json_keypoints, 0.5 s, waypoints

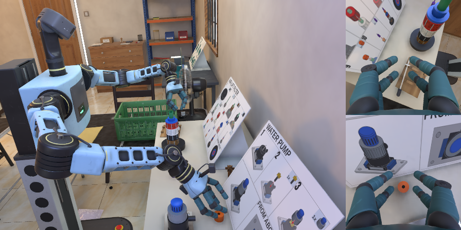R 598 -426 857, 66 -21 -72, -30 -95 0, 41, tips 19 -29 131, 19 29 131, -19 29 131, -19 -29 131. L 533 198 939, 15 -56 -81, -97 -26 0, 22, tips 18 19 131, 19 -19 131, -19 -18 131, -19 19 131. Base. Camera 449 -1060 1451, 4 91 -40, 100 -7 -7
{"right": {"points": [518.7, -401.6, 944.0, 607.2, -397.1, 857.5, 588.7, -455.5, 857.2], "thumb": [18.6, -28.7, 130.9], "index": [18.6, 28.7, 131.2], "middle": [-18.6, 28.6, 131.0], "ring": [-18.6, -28.7, 131.2]}, "left": {"points": [515.4, 265.5, 1036.5, 512.9, 192.2, 939.2, 553.7, 203.2, 939.0], "thumb": [18.4, 19.4, 131.0], "index": [18.6, -19.1, 131.1], "middle": [-18.6, -18.3, 130.9], "ring": [-18.6, 18.5, 131.0]}, "base": [0.0, 0.0, 0.000]}

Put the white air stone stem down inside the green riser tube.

{"right": {"points": [518.5, -401.9, 944.0, 607.2, -396.8, 857.6, 588.5, -456.1, 857.2], "thumb": [18.6, -29.5, 131.3], "index": [18.6, 29.0, 131.2], "middle": [-18.6, 29.0, 131.1], "ring": [-18.6, -29.0, 131.2]}, "left": {"points": [521.8, 189.1, 984.5, 500.2, 150.2, 871.2, 540.9, 149.7, 870.9], "thumb": [18.4, 19.2, 131.0], "index": [18.6, -18.1, 131.1], "middle": [-18.6, -18.7, 130.8], "ring": [-18.6, 17.6, 131.0]}, "base": [0.0, -0.1, 0.000]}
